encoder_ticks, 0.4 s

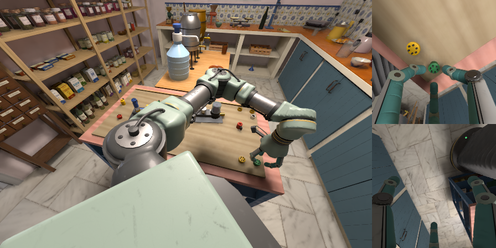R joints 109 70 -86 112 -127 137 83, 396 -383 267, 0 0 -100, 0 100 0, 142, tips 0 -82 147, 71 41 147, -71 41 147. L joints 84 33 -93 107 -129 104 78, 470 128 65, 0 0 -100, 81 59 0, 39, tips 0 28 146, 24 -13 146, -24 -14 146. Torso joints 357. Base. Head 61 48. Camera 64 67 570, 32 59 -74, 87 -48 0
3289,2839,1073,3327,603,3612,2997,142,0,-82,147,71,41,147,-71,41,147,3006,2419,993,3264,577,3227,2937,39,0,28,146,24,-13,146,-24,-14,146,357,0,0,2048,2742,2593

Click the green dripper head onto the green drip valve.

3289,2839,1073,3327,603,3612,2997,142,0,-82,147,71,41,147,-71,41,147,2968,2415,983,3249,552,3197,2946,30,0,23,146,20,-11,146,-21,-12,146,356,0,0,2048,2742,2593
